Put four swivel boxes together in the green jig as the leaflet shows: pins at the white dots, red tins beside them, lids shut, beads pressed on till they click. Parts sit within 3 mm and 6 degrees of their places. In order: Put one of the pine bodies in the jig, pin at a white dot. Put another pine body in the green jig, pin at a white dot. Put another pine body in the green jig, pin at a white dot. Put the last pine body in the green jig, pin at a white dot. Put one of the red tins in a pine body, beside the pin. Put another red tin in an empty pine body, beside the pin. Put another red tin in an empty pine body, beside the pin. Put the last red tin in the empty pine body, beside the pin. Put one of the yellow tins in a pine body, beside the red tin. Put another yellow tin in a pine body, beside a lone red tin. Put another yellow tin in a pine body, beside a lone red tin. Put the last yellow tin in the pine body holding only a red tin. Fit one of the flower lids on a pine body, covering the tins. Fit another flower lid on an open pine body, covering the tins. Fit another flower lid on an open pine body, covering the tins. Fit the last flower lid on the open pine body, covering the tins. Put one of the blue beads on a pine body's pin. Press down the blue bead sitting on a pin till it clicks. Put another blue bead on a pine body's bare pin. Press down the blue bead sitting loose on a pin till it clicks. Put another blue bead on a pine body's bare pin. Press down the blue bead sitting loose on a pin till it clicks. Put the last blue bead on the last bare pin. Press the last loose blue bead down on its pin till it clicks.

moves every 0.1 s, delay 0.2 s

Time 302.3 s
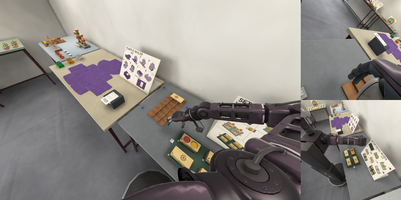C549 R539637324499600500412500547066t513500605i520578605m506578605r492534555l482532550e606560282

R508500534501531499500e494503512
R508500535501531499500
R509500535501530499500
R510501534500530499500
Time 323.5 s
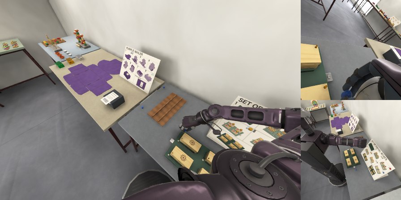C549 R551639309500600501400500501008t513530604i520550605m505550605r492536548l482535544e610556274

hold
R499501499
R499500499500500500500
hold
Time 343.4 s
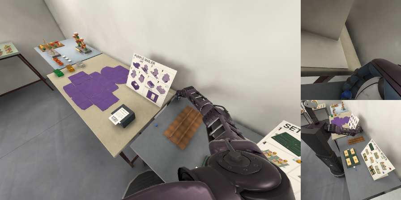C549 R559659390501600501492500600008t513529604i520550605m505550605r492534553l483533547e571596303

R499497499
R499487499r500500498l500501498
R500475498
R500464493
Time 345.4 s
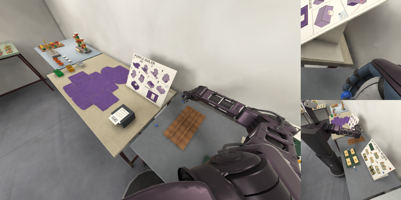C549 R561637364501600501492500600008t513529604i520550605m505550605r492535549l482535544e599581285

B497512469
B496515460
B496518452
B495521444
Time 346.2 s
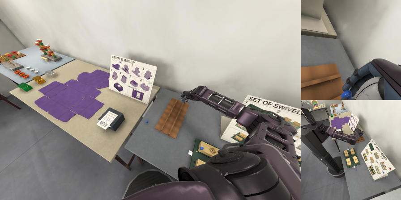C549 R561637364501600501492499600008t513529604i520550605m505550605r492535549l482535544e599581285

B494529422
B494530420
B494530420
B494530421
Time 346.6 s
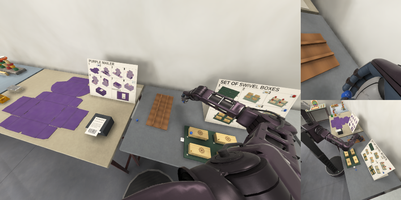C549 R561637365500600501492499600008t513529604i520549605m505550605r492535549l482535544e599581285

B494529423
B494528425
B494527429
B495524436
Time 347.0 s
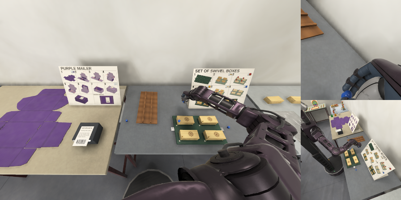C549 R561637365500600501492499600008t513529604i520549605m505550605r492535549l482535544e599581289

B495522441
B495520447
B496517455
B497514462
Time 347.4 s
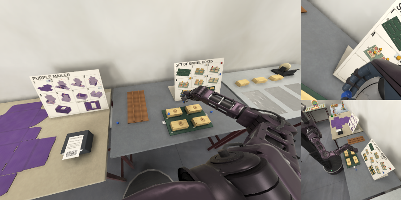C549 R561637365500600501492499600008t513529604i520549605m505550605r492535549l482535544e599581285

B497510472
B498507481
B499504490
hold
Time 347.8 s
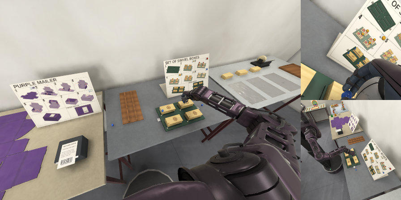C549 R561637365500600501492499600008t513529604i520549605m505550605r492535549l482535544e599581286

hold
R498506501
R497511502499500500500t499505499m500497500r500501499
R497513501
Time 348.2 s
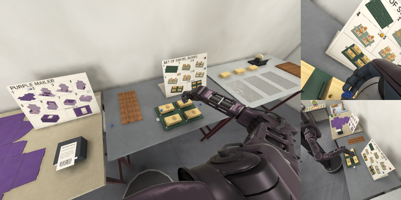C549 R561638365501600501492499600008t513529604i520549605m505550605r492535549l482535544e599582285

R498512500
R500508499
hold
hold
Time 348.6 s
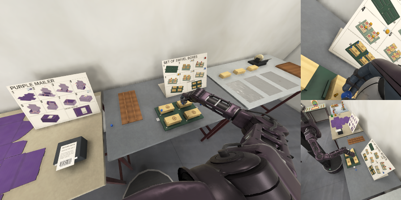C549 R561643365500600500492500600008t512529604i520549605m506550606r492536548l482535544e597585286

hold
R496501501501500500500
R493502502501500501500
R493503502501500501500
R495503501t501506498m499496498
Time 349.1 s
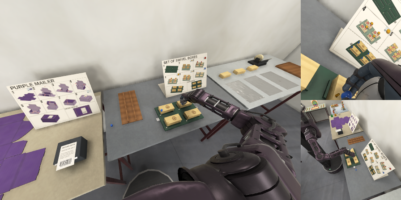C549 R559644366500600501492499600008t512529604i520549605m506550606r492536548l482535544e596586286

R497504500
R499504500
R499504499
R499504499
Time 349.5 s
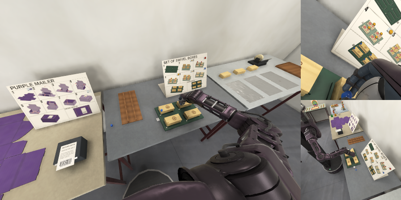C549 R559645366499600501492499600008t513529604i520549605m505550605r492536548l482535544e595587286

hold
hold
hold
R500502500
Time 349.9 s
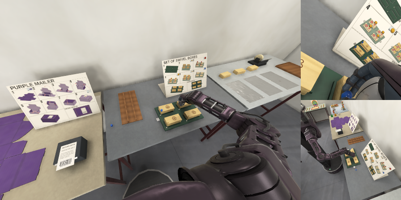C549 R559647366499600501492499600008t513529604i520549605m505550605r492536548l482535544e595588286

R500503500t500504499i500498500m500498499
R499502499t500501500i500499500m500499500
Rt500499500i500501500m500501500
Rt500497500i500503500m500503500
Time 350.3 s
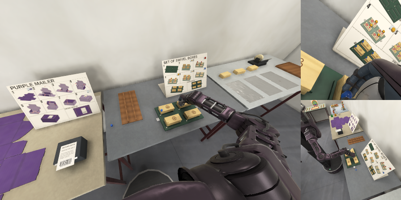C549 R559648366499600501492499600008t513529604i520549605m505550605r492536548l482535544e595588286

Rt500496500i500504500m500504500
Rt500497500
Rt500498500i500503500m500503500r500500501l500499502
Rt500499500r500500503l500499503
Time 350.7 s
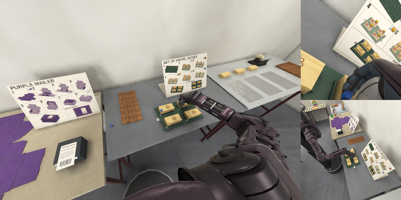C549 R559648366499600501492499600016t513525604i520553605m505554605r492536548l482535544e595589286

Rt500499500r500499503
Ri500501500m501501500l500500502
Rt500499500r500498503
Rr500498503l500500501
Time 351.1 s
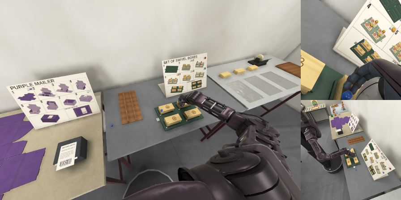C549 R559648366499600501492499600019t512524604i520555605m505556605r492534551l482534547e595589286

Rl500500501
R499498500r500500503l501499502
R499494499l501499502
R500490498
R502489496499500499500
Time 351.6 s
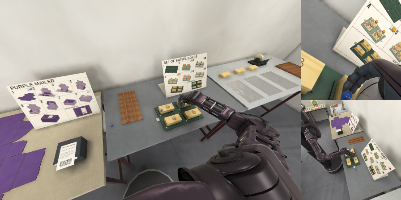C549 R559647366499600501492499600020t512524604i520555605m506556605r492533555l482533549e595588286

R503490494
R504493493
R504497492
R503501495
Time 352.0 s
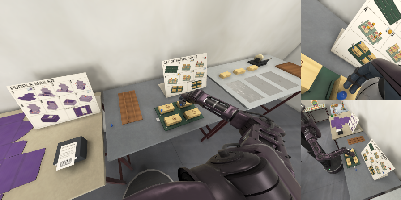C549 R560643364500600500492500600020t512523604i520555605m506556605r492533556l482533550e598585285

R501503498
R499505499
R499506499
R500507499
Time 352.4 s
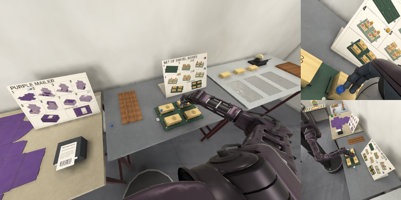C549 R561644363500600500492500600020t512523604i520555605m506556605r492533556l482533550e598584284

R500510499i500501501
hold
Ri500503502
R500505498
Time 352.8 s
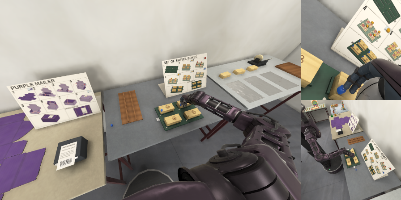C549 R561645364500600502492498600019t512523604i520554604m506556605r492533556l482533550e598585285

R500501498
R500497499i500504501
R499495500
R496495503i500501500
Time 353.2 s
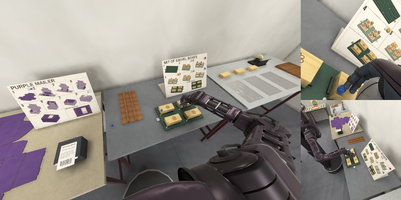C549 R561644363500600501492499600020t512523604i520555606m506556605r492533556l482533550e599584284

R494498506i500499499
R494503507i500498499
R495507506
R496509503
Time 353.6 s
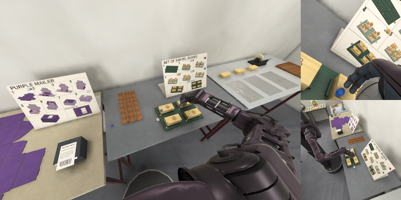C549 R559643365500600500492500600020t512523604i520556605m506556605r492533556l482533550e597586286

R498510501
R499506500
hold
R499500499
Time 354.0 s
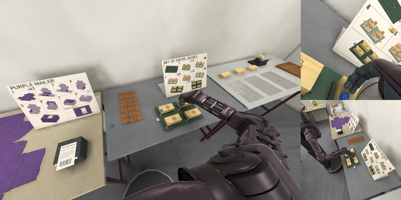C549 R559647366500600500492500600020t512523604i520556605m506556605r492533556l482533550e595589286

Rt500504500i500496500m500495500
hold
Ri500496500m500495500
Rt500503500i500496500m500496500
Rt500501500i500499500m500499499
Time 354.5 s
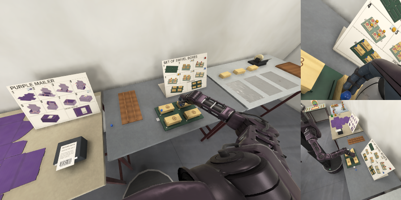C549 R559647366500600500492500600013t513527604i520552605m506552605r492533556l482533550e595589286

Rt501505498i499499499m500497498r500500499l500500499
Rt501507498i499498499r500500497l500500498
Rt500504498i500499499
Rt500505499i500498500m499497499l500500498
Rt500506498i500497499m499496498r500500498l501500498
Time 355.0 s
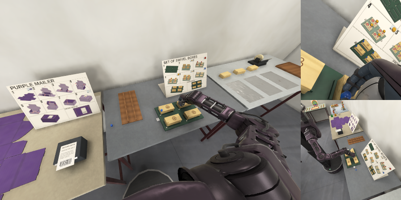C549 R559647366500600500492500600009t513529604i519551605m506550605r492533554l482533549e595589286

Rt501507498r500500498
Rt501508498i499496499m500495499r500500498l500500498
Rr500500498l500500498
Rt500508498r500500498
R499497499t500509497i499495498m500495498r500500498l500501498
R499496499r499501498
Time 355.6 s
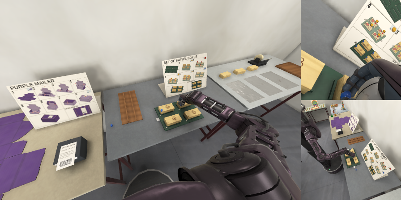C549 R559647366500600500492500600008t513529604i519550605m505550605r492533550l482533545e595589286

Rt500510497m500494498
Rt501510497l500501499
Rr500501499
Rm499494497
Rt501511496i499495498r500501499
R499501500r500501499
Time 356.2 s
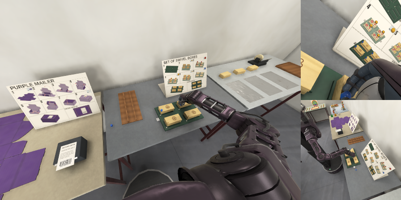C549 R559647366500600500492500600007t512530604i519550605m505549605r492535547l482535543e595588286

R499502500t501509497i500496499m500495498r500501500
Rt500503500i500498500m500499500r500500501
Rt500499500i500501500m500501500r500499500
Rt500497500i499503500m500504500
Rt500496500i500504500m500504500
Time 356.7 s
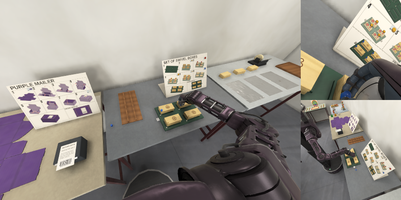C549 R559647366500600500492500600009t513529604i520550605m504550606r492535548l482535543e595589286

Rt500497500i500503500
Ri500501500m500503500r500500502l500500501
Rt500498500i500501500r500499503l500499504
Rm501502500r500499506
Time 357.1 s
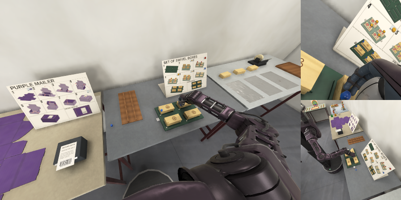C549 R559647366500600500492500600016t513525604i520554605m505554606r492534547l482535543e595589286

Rl500499502
Rt500499500i500501500l501499503
Rr500500502l501499503
hold
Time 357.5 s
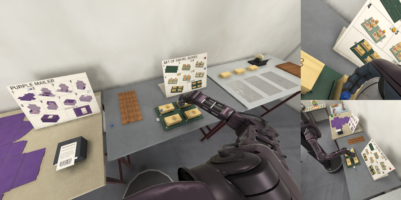C549 R559647366500600500492500600019t512524604i519555605m505556605r492533553l482534546e595589286

Rr500500501
R500495499r500501501l500500501
R500491498
R501489496r500500501
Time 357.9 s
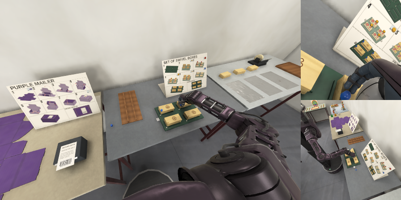C549 R559647366500600500492500600019t512524604i519555605m505556605r492533555l482533549e595588286

R503491494
R504494492
R504497492
R502500495
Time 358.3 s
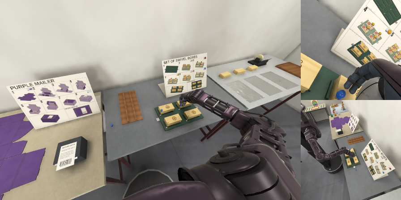C549 R560643364500600500492500600020t512524604i519555605m505556605r492534556l482533550e598585285

R501503498
R500505499
R499507499
R499508500
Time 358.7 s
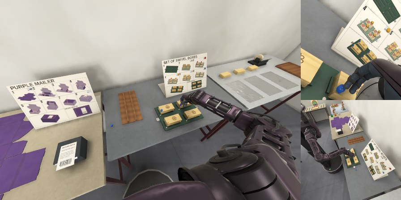C549 R561644363500600500492500600019t512524604i519555605m505556605r492534556l482533550e598584284

R499511499i501501501
R499511498
R500510498498500500500i501503502
R499506498i501504502
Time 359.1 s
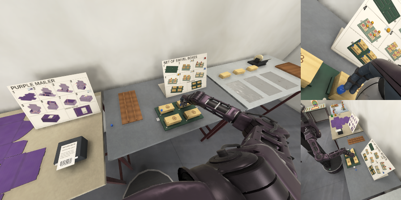C549 R561645364500600502492498600018t512524604i519553604m505556605r492534556l482533550e598586285

R499501497i501505502
R499497498i501505502
R498495500
R496495503
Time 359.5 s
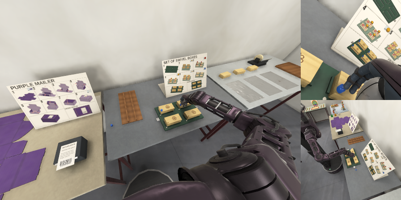C549 R561644363500600500492500600020t512523604i520556606m505556605r492534556l482533550e598584284

R494498505i500499499
R494503506i499498499
R495507506
R497509504
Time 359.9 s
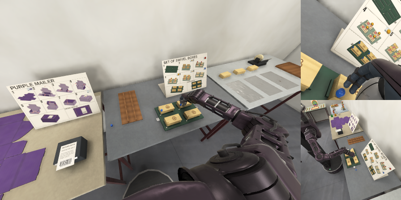C549 R559644365500600500492500600020t512523604i520556606m505556605r492534556l482533550e597586285

R498510501
R499506500
hold
R499500499
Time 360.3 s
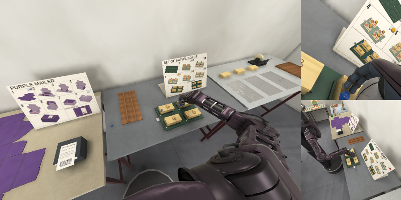C549 R559647366500600500492500600020t512523604i520556605m505556605r492534556l482533550e595589286

Rt500504501i500495500m500494500
hold
Rt500504500i500494500m500494500
Rt500503499i500498499m500498499
Rt501508498i500496499m500496498r500500499l500500499
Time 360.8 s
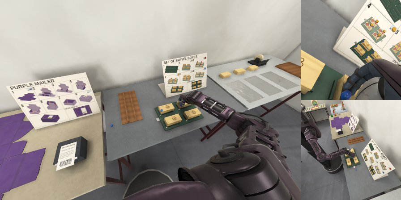C549 R559647366500600500492500600012t513527605i520551606m506551606r492534556l482533550e595589286

Rt501512496i499495498m499494497r500500497l500500498
Rt501513496i499494498
Ri499494498m499493497r500500497l501500498
Ri499493498l501501498
Rt501512496r500500498
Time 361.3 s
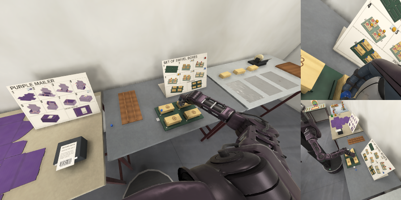C549 R559647366500600500492500600007t513530604i520550605m505549605r492534552l483533548e595589286

Rr500500498l500500498
Rt501513496r500500498l500500498
R499498499t501513495r500500498
R499496499r500500498l500500498
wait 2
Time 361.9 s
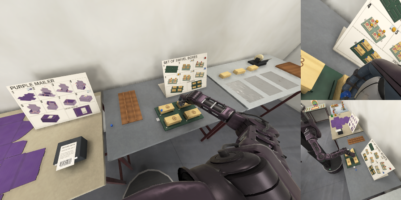C549 R559647366500600500492500600006t513530604i520550605m504549605r492533549l482533544e595588286

Ri498492497r499501499l500501499
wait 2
R499500499
R499502499t500509497i499494498m500496498r500501500l500501500
Rt500503499i500498499m500499499l500501500
Rt500499500i500501500m500501500r500499500l500499500
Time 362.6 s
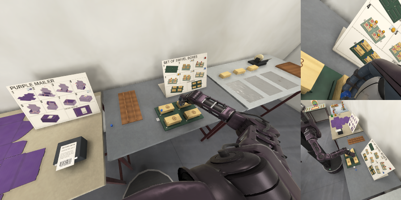C549 R559647366500600500492500600006t513530604i520550605m504549605r491534548l482534543e595589286

Rt500497500i500504500m500503500r500499500l500499500
Rt500496500i500505500m500505500
hold
Rm500503500r500500501l501500501
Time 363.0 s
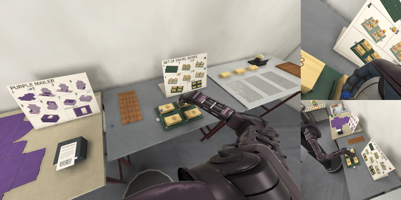C549 R559647366500600500492500600013t512527604i520553605m504552605r492534548l482534543e595589286

Rt500498500r500500503l500500501
Rm501501500r500499503l501499504
Rr500500505l500499503
Rt500499500
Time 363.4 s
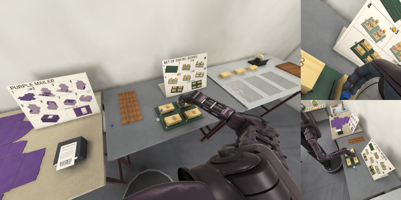C549 R559647366500600500492500600018t512524604i520555605m505555605r492533550l482534545e595589286

Rl500500501
Rr500500502l500500501
R500498500l500500501
R500488500l500500501
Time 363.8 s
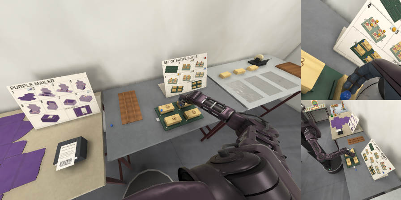C549 R559647366500600500492500600019t512524604i520555605m505555605r492533554l482533547e595589286

R502478500500501500500t500497500i500502500m500503500l501500501
R514476501500505500500l501500501
R529480503500509500500l500500501
R542488504500514500500l500500502
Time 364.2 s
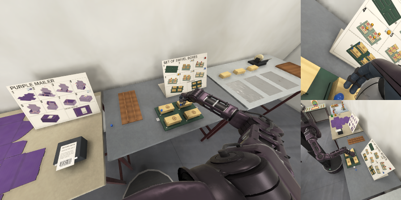C549 R563639366500600500497500600023t512521604i520557605m505558605r492533555l482533549e597585286

R550494505500516500500
R553497505500517499500
R553499506500518499500
R549503505500516499500
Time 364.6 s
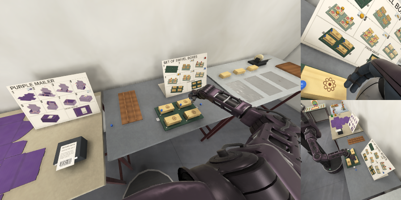C549 R584637369500600500521500598024t512521604i520557605m505558605r492533555l482533550e601578283

R544506504500514500500
R535511503500512500500
R526516503500509499500
R515519502500505499500
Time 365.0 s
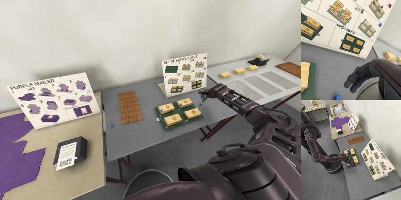C549 R601640370499600500538501593024t512521604i520557605m505558605r492533555l482533550e601579284

R507518500501503499500
R502511499
hold
hold
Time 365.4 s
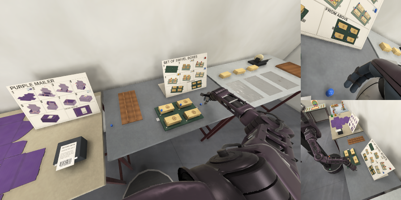C549 R605647371500600500543500590024t512521604i520557605m505558605r492533555l482533550e598583285

hold
R497507508
R494516515
R493521514
R496521508
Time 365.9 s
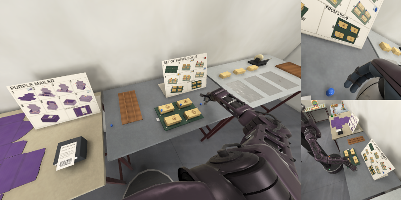C549 R605649373500600500543500590024t512521604i520557605m505558605r492533555l482533550e594587288

R498517502
R498512499
R499507499
hold
